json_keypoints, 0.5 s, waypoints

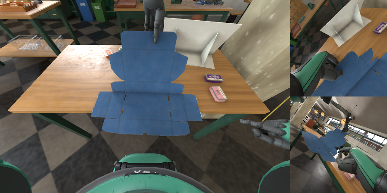R 250 -403 881, 43 47 -77, 53 56 64, 0, tips 33 78 95, 29 110 121, 5 40 64, -10 37 58, -22 37 55. L 569 -46 1075, -23 6 -97, -93 28 24, 1, tips 16 -39 125, 20 -57 126, 3 -53 126, -12 -50 121, -27 -50 109. Base. Head 0 46. Camera 143 0 1262, 58 0 -81, 0 -100 0
{"right": {"points": [198.3, -459.2, 974.1, 245.0, -408.8, 875.1, 255.6, -397.6, 887.9], "thumb": [33.1, 77.6, 94.8], "index": [28.8, 109.7, 121.3], "middle": [5.2, 40.3, 64.1], "ring": [-9.7, 37.2, 58.4], "little": [-21.7, 37.0, 54.7]}, "left": {"points": [596.8, -53.0, 1191.3, 559.2, -42.5, 1077.3, 578.9, -48.5, 1072.2], "thumb": [15.8, -38.6, 125.0], "index": [20.4, -56.8, 125.6], "middle": [3.4, -52.9, 126.0], "ring": [-11.9, -49.7, 121.4], "little": [-27.2, -49.6, 109.4]}, "base": [0.0, 0.0, 0.000], "head": [-0.001, 0.801]}

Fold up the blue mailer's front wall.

{"right": {"points": [198.5, -459.1, 974.0, 245.1, -408.7, 875.1, 255.8, -397.6, 887.8], "thumb": [33.2, 77.8, 95.0], "index": [28.9, 109.9, 121.3], "middle": [5.3, 39.9, 64.0], "ring": [-9.8, 37.3, 58.3], "little": [-21.5, 37.1, 54.6]}, "left": {"points": [596.8, -53.0, 1191.3, 543.2, -37.7, 1081.5, 594.7, -53.4, 1068.2], "thumb": [15.2, -20.0, 124.8], "index": [20.4, -76.7, 125.5], "middle": [4.3, -71.1, 125.7], "ring": [-11.9, -70.5, 121.0], "little": [-27.2, -71.7, 109.4]}}
